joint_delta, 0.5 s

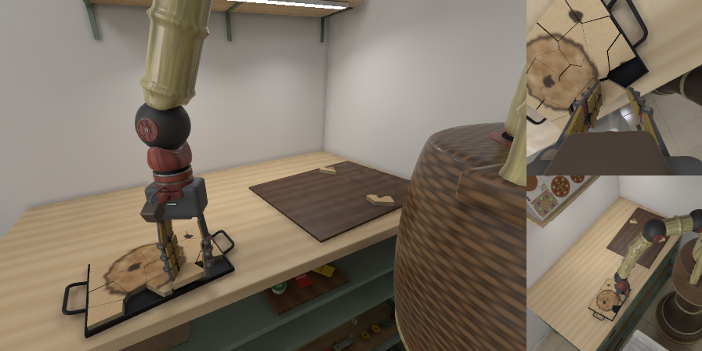R joints -63 34 40 83 0 22 80, 283 489 47, -1 -1 -100, -31 -95 1, 53. Torso joints 410. Base. Camera -141 433 385, 91 -21 -36, -25 -97 -5

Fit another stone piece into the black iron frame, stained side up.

R502509502493500492498494 B500500500
